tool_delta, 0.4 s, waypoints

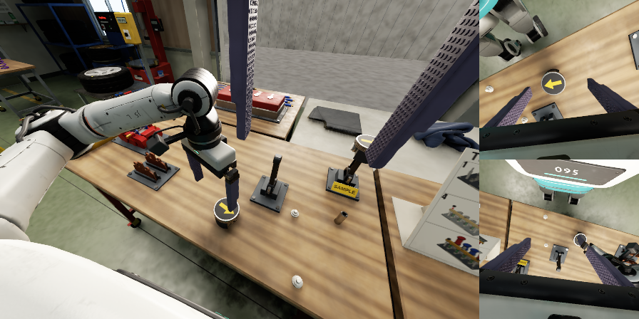R 71 103 142, 0 100 0, -94 0 33, 128. L -68 356 256, 0 100 0, -72 0 69, 128. Base. Head 19 44. Camera 506, 0 69 72, 100 0 0

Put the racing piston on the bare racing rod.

R500500500 L482478553500499512487 B500500500
